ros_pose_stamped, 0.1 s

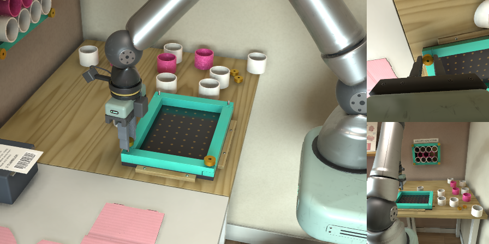R 529 120 67, 0 0 -100, -11 -99 0, 25. Camera 203 1015 747, 18 -81 -55, -97 -23 3
pose: {position: {x: 0.5288, y: 0.1199, z: 0.0673}, orientation: {x: 0.999, y: -0.054, z: -0.001, w: 0.001}}
gripper: {position: 0.0249}

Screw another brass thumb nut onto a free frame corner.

pose: {position: {x: 0.5288, y: 0.1199, z: 0.0653}, orientation: {x: 0.999, y: -0.055, z: -0.001, w: 0.001}}
gripper: {position: 0.0002}
